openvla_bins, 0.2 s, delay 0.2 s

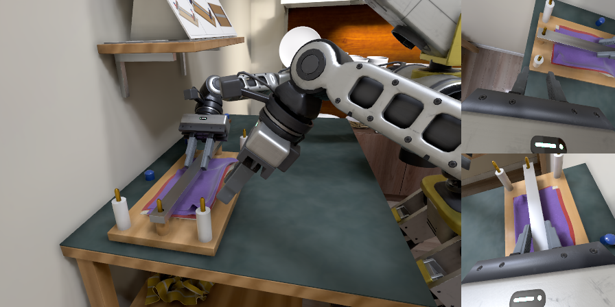R -77 23 642, -16 89 -42, -97 -7 23, 28. L -1 51 432, -53 71 45, 23 -39 89, 36. Base. Camera 342, -3 -92 -39

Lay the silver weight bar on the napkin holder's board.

128 128 128 128 128 128 1 128 128 128 128 128 128 83 128 128 128
